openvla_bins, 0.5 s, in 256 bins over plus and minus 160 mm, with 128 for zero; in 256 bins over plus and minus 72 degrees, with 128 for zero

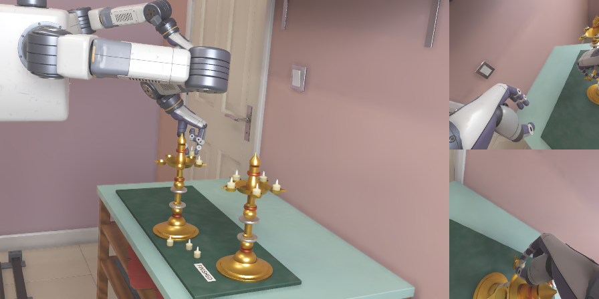R -95 2 1582, -5 97 24, 97 -1 24, 5, tips 15 33 125, 15 60 126, 7 45 64, -10 41 58, -22 41 52. L -128 -240 1777, -8 97 24, -99 -10 8, 36, tips 15 -21 125, 24 -72 126, 6 -73 126, -10 -40 66, -22 -39 60. Base. Camera 1440, 8 -97 -24

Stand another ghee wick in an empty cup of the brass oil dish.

127 132 129 128 128 126 12 127 120 130 127 136 130 128 128 128 128 127 128 128 128 128 128 128 128 128 128 128 97 128 128 128 128 128 128 128 128 128 128 128 128 128 128 128 128 128 128
